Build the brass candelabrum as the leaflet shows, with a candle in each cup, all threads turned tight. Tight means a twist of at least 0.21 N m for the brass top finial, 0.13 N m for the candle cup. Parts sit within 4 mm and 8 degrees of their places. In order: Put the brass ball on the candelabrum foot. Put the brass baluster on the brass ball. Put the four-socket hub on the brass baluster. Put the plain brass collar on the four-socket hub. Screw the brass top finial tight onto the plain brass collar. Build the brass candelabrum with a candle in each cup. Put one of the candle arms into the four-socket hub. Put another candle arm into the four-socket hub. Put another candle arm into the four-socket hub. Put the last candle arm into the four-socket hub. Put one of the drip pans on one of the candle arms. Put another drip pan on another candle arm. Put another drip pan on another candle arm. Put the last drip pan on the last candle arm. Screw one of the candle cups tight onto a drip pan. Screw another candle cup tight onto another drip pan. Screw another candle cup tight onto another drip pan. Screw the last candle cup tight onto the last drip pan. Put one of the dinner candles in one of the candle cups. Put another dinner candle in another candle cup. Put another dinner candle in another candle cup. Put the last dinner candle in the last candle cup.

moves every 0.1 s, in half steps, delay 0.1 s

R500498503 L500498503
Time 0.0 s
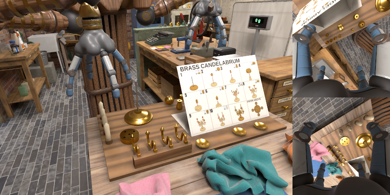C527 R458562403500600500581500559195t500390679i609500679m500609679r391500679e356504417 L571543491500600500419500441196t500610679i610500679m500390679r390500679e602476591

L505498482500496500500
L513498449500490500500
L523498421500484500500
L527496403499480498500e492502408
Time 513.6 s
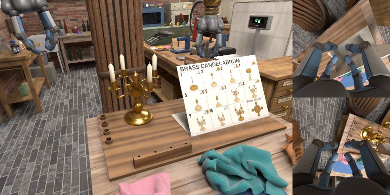C527 R410530412510599504598491484038t500471678i528500679m500529679r471500679e316445466 L574560484500600500589500546040t500530679i530500679m500470679r470500679e629441559

hold
hold
hold
hold
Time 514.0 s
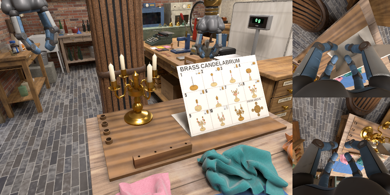C527 R410530412510599504598491484038t500471678i528500679m500529679r471500679e316445466 L574560484500600500589500546040t500530679i530500679m500470679r470500679e629441559

done
